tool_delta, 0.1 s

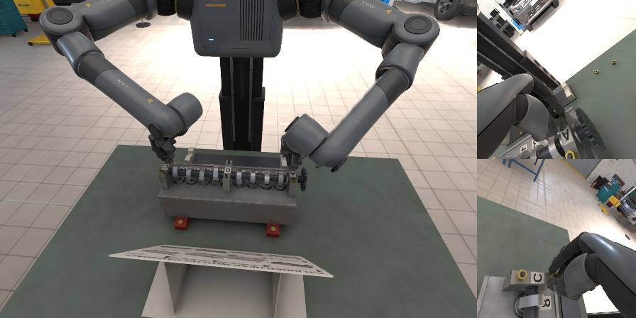R -232 511 543, 1 100 -1, -83 1 56, 5, tips 16 36 123, 24 58 124, 6 57 124, -13 42 57. L 157 511 508, -1 100 1, -7 1 -100, 4, tips 17 -36 123, 24 -57 124, 6 -56 124, -13 -42 57. Base. Camera 704, -1 69 72, 100 2 0

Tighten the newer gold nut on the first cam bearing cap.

R502502500500501552495t502509497i500497499m500496498r500500500 L500500500500501553496t500492497i500503499m500505498r500499499 B500500500
